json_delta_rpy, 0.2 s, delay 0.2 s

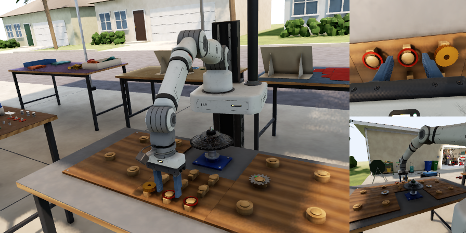R 780 37 35, 0 1 -100, -20 -98 -1, 57. Base. Camera 1446 383 514, -86 -40 -32, -39 92 -9

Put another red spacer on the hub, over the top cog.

{"arm": {"position": {"x": -0.4, "y": 0.0, "z": -0.6}}}
